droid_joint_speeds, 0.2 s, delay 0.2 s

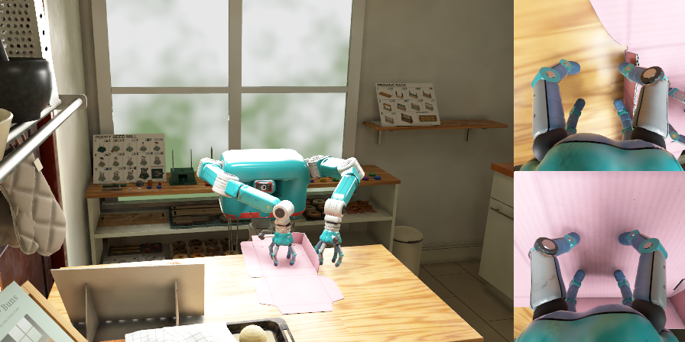R joints 102 16 -94 52 108 -77 -80, 560 -13 15, 0 1 -100, -69 73 1, 74, tips 0 -44 123, 43 0 123, 0 44 123, -43 0 123. L joints 104 37 -108 61 -61 58 -15, 635 154 34, 17 -14 -98, 60 -77 22, 73, tips 0 43 123, 43 0 123, 0 -43 124, -43 0 123. Torso joints 308. Base. Camera 2333 -434 891, -95 17 -27, 17 99 2

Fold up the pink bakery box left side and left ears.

[0.00, 0.00, 0.00, 0.00, 0.00, 0.00, 0.00, 0.42, 0.000, 0.000, 0.000, 0.000, 0.000, 0.000, 0.000, 0.000, 0.000, 0.000, 0.000, 0.000, -0.07, -0.44, 0.23, -0.72, -0.08, 0.50, -1.71, 0.42, 0.000, 0.000, 0.000, 0.000, 0.000, 0.000, 0.000, 0.000, 0.000, 0.000, 0.000, 0.000, 0.000, 0.000, 0.000, 0.00]
